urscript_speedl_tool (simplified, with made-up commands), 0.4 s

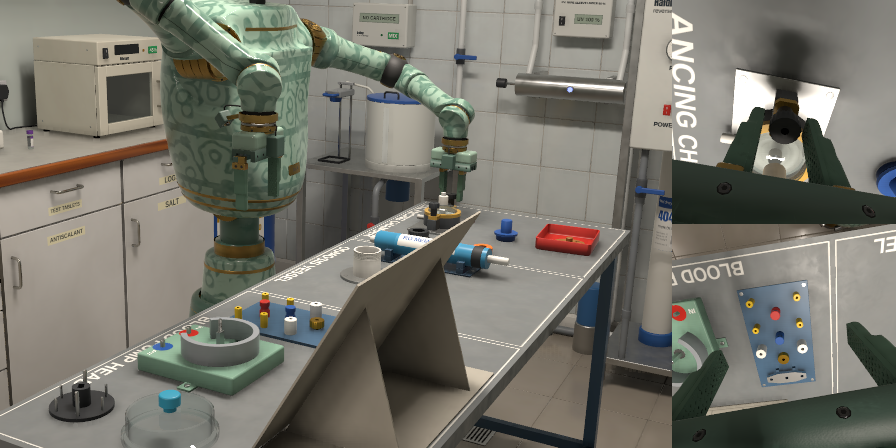R -131 377 1586, 0 100 0, 40 0 92, 110. L 316 531 2297, -1 100 0, 86 1 -51, 36. Base. Camera 601, 1 26 97, 100 -3 0

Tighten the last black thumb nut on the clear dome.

right: speedl(in_tool([0.000, 0.000, 0.000, 0.00, 0.00, 0.00]), a=5)
right: rq_move(0)
left: speedl(in_tool([0.000, 0.001, -0.001, 0.00, 0.00, -0.01]), a=5)
left: rq_move(227)
set_base([0.000, 0.000, 0.000])
